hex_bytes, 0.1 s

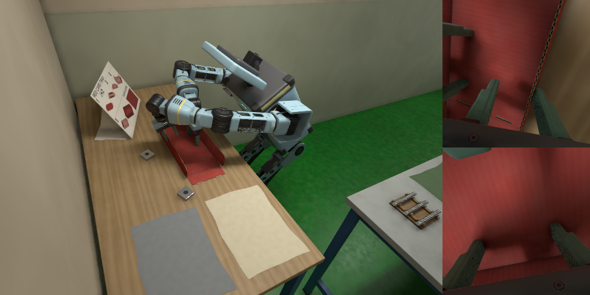R -99 873 1135, 0 100 0, -48 0 88, 89. L -205 816 1076, 26 96 13, -84 29 -46, 46. Base. Camera 1688, 4 63 77, 100 -6 0

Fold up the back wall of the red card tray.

8008008008008008003148017EC82185180C7FDAE4800800800
